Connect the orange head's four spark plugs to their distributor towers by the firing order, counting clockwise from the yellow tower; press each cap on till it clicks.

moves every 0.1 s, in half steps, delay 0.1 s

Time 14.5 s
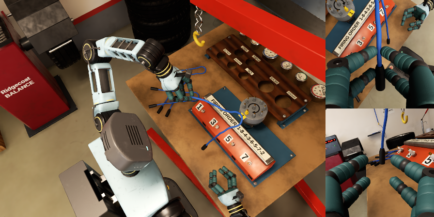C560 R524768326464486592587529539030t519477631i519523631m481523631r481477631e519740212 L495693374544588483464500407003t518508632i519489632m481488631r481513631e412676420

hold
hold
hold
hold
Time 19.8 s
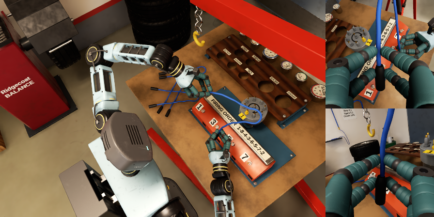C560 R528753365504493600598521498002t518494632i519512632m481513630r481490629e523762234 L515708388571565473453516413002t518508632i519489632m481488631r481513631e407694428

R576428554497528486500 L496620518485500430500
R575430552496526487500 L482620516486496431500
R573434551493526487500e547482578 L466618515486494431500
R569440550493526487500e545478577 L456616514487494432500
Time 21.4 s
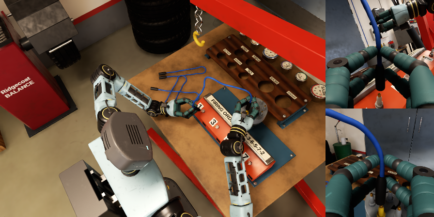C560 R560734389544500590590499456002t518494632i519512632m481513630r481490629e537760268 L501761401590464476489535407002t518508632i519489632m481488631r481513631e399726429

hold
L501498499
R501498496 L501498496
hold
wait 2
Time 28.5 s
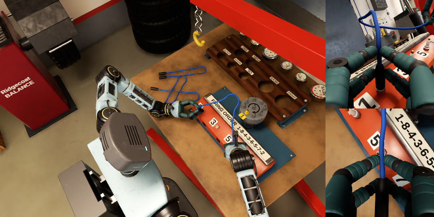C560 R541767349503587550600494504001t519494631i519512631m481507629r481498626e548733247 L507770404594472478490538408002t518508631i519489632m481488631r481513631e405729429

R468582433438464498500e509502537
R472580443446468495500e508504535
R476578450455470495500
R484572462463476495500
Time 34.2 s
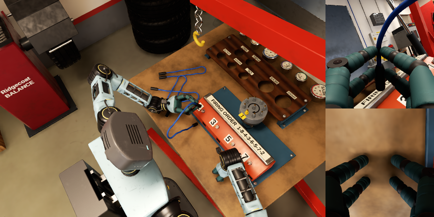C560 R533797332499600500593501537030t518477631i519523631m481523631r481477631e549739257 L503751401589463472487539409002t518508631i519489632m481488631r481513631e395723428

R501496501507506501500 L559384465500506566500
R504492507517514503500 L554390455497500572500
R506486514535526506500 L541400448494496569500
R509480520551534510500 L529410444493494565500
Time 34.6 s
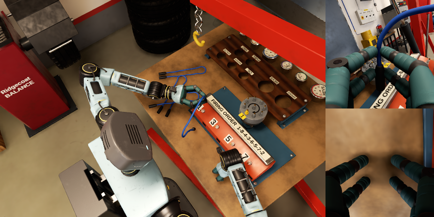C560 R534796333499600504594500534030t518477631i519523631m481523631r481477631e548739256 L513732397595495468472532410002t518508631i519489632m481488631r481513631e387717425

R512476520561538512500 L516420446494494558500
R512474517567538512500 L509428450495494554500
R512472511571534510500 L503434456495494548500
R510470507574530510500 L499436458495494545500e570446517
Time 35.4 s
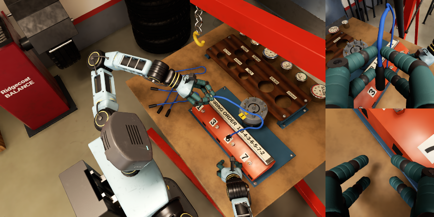C560 R537788339501571571600502497030t518477631i519523631m481523631r481477631e537733225 L517709381582551473466505406002t518508631i519489632m481488631r481513631e406702430

R491466478575502514500 L470446468501498540500
R485464472574496516500e467490465 L464448471504500540500
R480464466568488519500e478496479 L459454477505500538500
R475464462561482520500 L454460481508502535500
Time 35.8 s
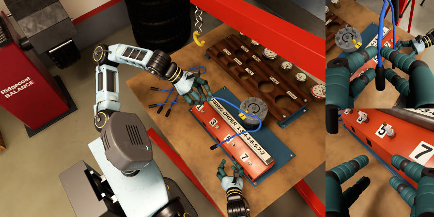C560 R537781337500535594599512496030t518477631i519523631m481523631r481477631e530729216 L512700376567569474467497406002t518508631i519489632m481488631r481513631e416692429

R470466462551474522500 L453468488509502528500
R465468464543470522500 L453476494510504524500
R463470467533468521500 L455482498510504521500
R463472472526470519500 L460488501512504517500
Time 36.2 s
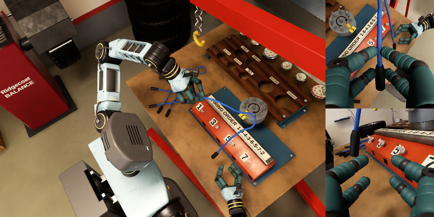C560 R532774331486503599597522513030t518477631i519523631m481523631r481477631e529729215 L504694373553582477466496406002t518508631i519489632m481488631r481513631e420685426

R464476479519472515500 L465494502510502513500
R469480486512474511500 L472496503509502508500
R473486496507480507500 L477498503506502506500
R479490502504486504500 L483498503504502504500
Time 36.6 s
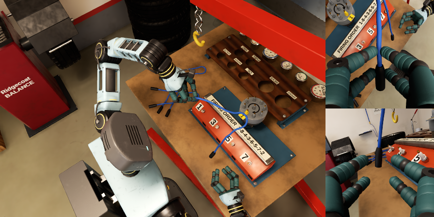C560 R526770327470488595590529532030t518477631i519523631m481523631r481477631e529730216 L498693374545587481465498406002t518508631i519489632m481488631r481513631e420683425

R486492503
R493496502
hold
hold
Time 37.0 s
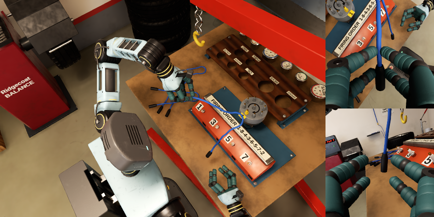C560 R524768327464486592587530538030t518477631i519523631m481523631r481477631e529731216 L496693374544588483464500407002t518508631i519489632m481488631r481513631e420682425

hold
L497500500
R494498500 L496500501
hold
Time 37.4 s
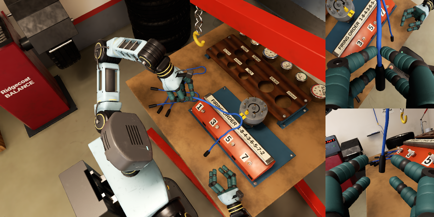C560 R524768327464486592587530538030t518477631i519523631m481523631r481477631e529731216 L496693374543588483464500407002t518508631i519489632m481488631r481513631e420682425

hold
L496500499
hold
hold
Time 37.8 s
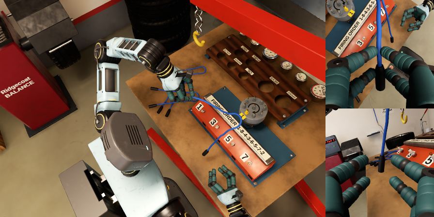C560 R523768327464486592587530538030t518477631i519523631m481523631r481477631e529731216 L496693374543588483464500407002t518508631i519489632m481488631r481513631e420683425

hold
hold
hold
hold
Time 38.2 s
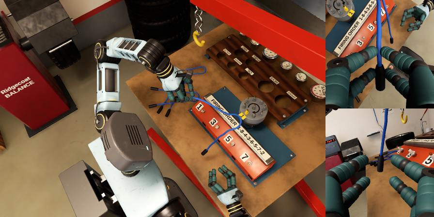C560 R523768327464486592587530538030t518477631i519523631m481523631r481477631e529731216 L496693374543588483464500407002t518508631i519489632m481488631r481513631e420683425

hold
hold
hold
hold
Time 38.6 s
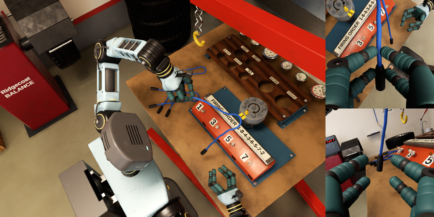C560 R523768327464486592587530538030t518477631i519523631m481523631r481477631e529731216 L496693374543588483464500407002t518508631i519489632m481488631r481513631e420683425

hold
hold
hold
hold
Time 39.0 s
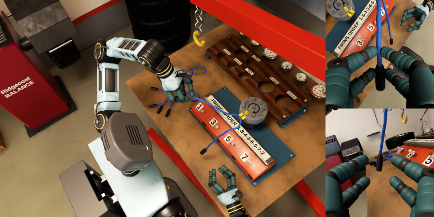C560 R523768327464486592587530538030t518477631i519523631m481523631r481477631e529731216 L496693374543588483464500407002t518508631i519489632m481488631r481513631e420683425

R493498513497500503500
R485500530497498506500
R475500551494498509500
R469498567494498509500
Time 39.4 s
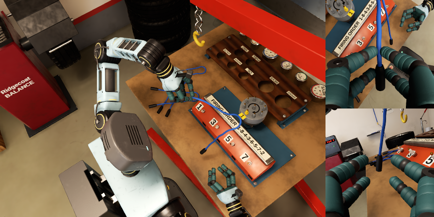C560 R523768329464486592587531538030t518477631i519523631m481523631r481477631e530732217 L496693374543588483464500407002t518508631i519489632m481488631r481513631e420683425

R462494583493500507500
R459492591496500504500
R465490580497500503500
R474492561
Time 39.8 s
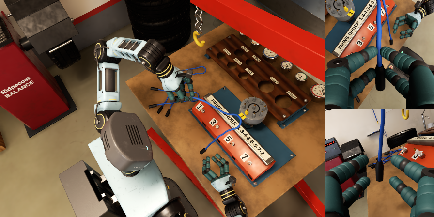C560 R517768342464487592585536538030t518477631i519523631m481523631r481477631e531741223 L496693374543588483464500407002t518508631i519489632m481488631r481513631e420683425

R482494539
R489496523
R493496510
hold
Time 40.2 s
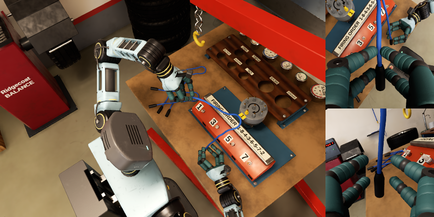C560 R514767351464487592585537538030t518477631i519523631m481523631r481477631e533746228 L496693374543588483464500407002t518508631i519489632m481488631r481513631e420683425

hold
Rt500505500i500495500m500494500r500505500
hold
Rt500505500i500495500r500506500
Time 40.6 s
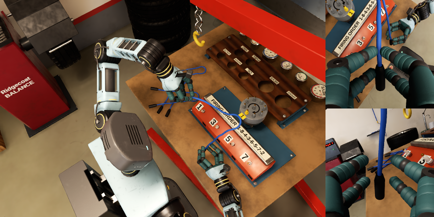C560 R513767351464488593585537538028t518478631i519522631m481522631r481478631e533747229 L496693374543588483464500407002t518508631i519489632m481488631r481513631e420683425

Rt500505500i500495500m500494500r500506500
Rt500505500i500495500m500494500r500506500
Rt500505500i500495500m500494500r500506500
Rt500505500i500495500m500499500r500501500
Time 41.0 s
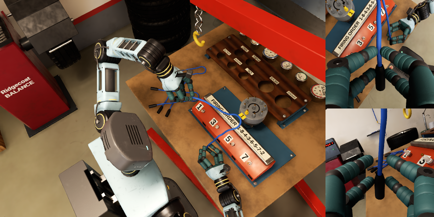C560 R513767351464488593585537538015t518485631i519516631m481515632r481484631e533747229 L496693374543588483464500407002t518508631i519489632m481488631r481513631e420683425

Rt500505500i500495500
Rt500505500i500495500
Rt500505500i500495500m500499499r500501499
Rt500506499i500494499
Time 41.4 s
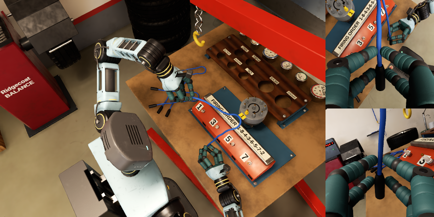C560 R513767351464488593585537538005t518490631i519512632m481515632r481484632e533747229 L496693374543588483464500407002t518508631i519489632m481488631r481513631e420683425

Rt500507499i500493499
Rt500508496i500488495m500489496r500511496
Rt500522487i500468480m500469483r500531483
Rt500533476i500454461m500455466r500544466
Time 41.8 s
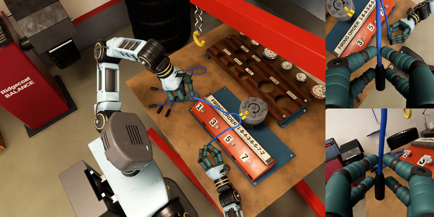C560 R513767351464488593585537538004t518491633i519512633m481515631r481485631e533747229 L496693374543588483464500407002t518508631i519489632m481488631r481513631e420683425

Rt500537472i500451454m500453459r500547460
hold
hold
R507494504501502499500 L511504508501502493500
R520488508503504497500 L526510517503504486500
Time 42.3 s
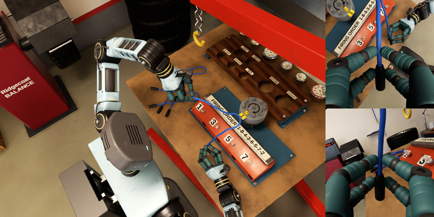C560 R513767351464488593585537538003t518491632i519511632m481512631r481487631e533747229 L496693374543588483464500407002t518508631i519489632m481488631r481513631e420683425

R534478516503510494500 L543524528501508476500
R543468525503514491500 L554538533499512466500
R552454536503524486500 L563560538496514455500
R559442546502530480500 L566578541495514445500
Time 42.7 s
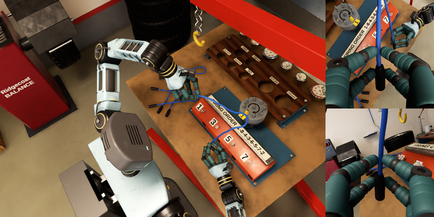C560 R518764354468487594587534534003t518491632i519511632m481512631r481487631e533747230 L502697378552583481460504408002t518508631i519489632m481488631r481513631e418687427

R563432555502538477500 L557594539492512439500
R563426561502542474500 L546606536490512435500
R562422565500546475500 L530612532489510434500
R562422565497548475500 L515618528487508432500
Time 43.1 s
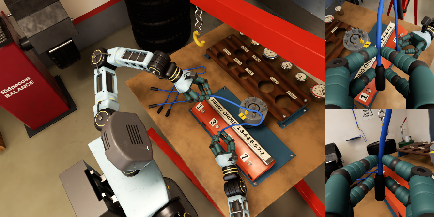C560 R529753363485489598596522517003t518491632i519511632m481512631r481487631e534750233 L514711385575561473457514411002t518508631i519490632m481488631r481513631e408702431

R559422565494550477500 L498618526486504434500
R559428563491548480500e489558592 L486614523488500435500
R550442551493540485500e494540586 L476594522491496446500
R540456539494532489500e501524571 L473574513494498458500
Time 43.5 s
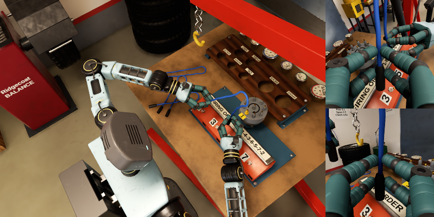C560 R540741375511493599599509490003t518491632i519511632m481512631r481487631e531761245 L516730390591526467461524411002t518508631i519490632m481488631r481513631e392715427

R533466529496524493500e501516559 L475558512495498465500
R529470525494522494500 L476552508495498468500
R537468530494524494500 L469560518495496462500
R547468537493528496500 L457576528495492451500
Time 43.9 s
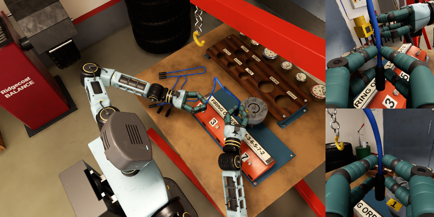C560 R547734381526495596596502474003t518491632i519511632m481513631r481487631e532764256 L512741392595502468469529409002t518508631i519490632m481488631r481513631e388718425

R553476537493526499500 L448584533498490448500
R550490532493522502500 L450580535498490451500
R539508521496514501500e501498534 L464566529501492462500
R526520508499508501500e497502514 L481550523501494476500
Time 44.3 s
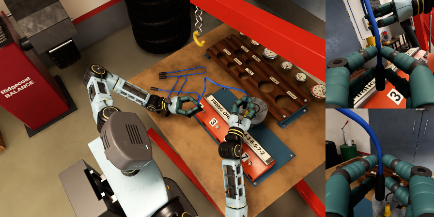C560 R556730387540499592592500460003t518491632i519511632m481513631r481487631e532764268 L504754398593475473482533407002t518508631i519490632m481488631r481513631e393723427

R513520501 L493532513501496487500
hold
R500504497500502500500
hold
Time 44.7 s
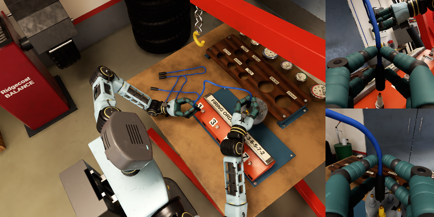C560 R560733389543500590590500457003t518491632i519511632m481513631r481487631e532765270 L502761401590465475488535407001t518508631i519490632m481488631r481513631e398728428

hold
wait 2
L500498497
R500498494 L501498496
Li500547456
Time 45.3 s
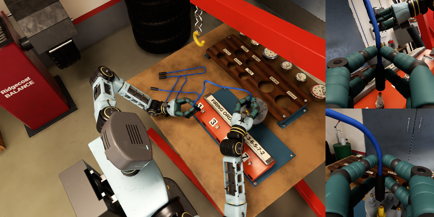C560 R560733389544500590590500456003t518491632i519511632m481513631r481487631e531765270 L502761402590465476489535407001t518508631i519490632m481488631r481513631e398728428

R501498496
hold
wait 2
L500500497501500499500
R499504496504500499500 L500502500
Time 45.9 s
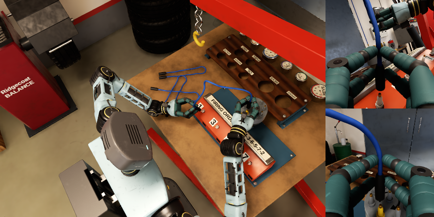C560 R560733389544500590590500456003t518491632i519511632m481513631r481487631e531765269 L502761401590465476489535407001t518508631i519490632m481488631r481513631e398728428

R500508494507500498500 L500504500503500497500
R498512493508500497500 L501506501504500496500
R498514493508500497500 L500508500
R498514493508500497500 L501508501503500494500
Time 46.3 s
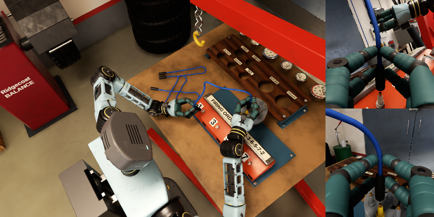C560 R560735388544497590590500456003t518491632i519511632m481513631r481487631e530767269 L502762402590464475489537408001t518508631i519490632m481488631r481513631e399729428

R499514496 L501508501
R499514496 L504510501
R500514497 L504510501
R500514497 L504512501
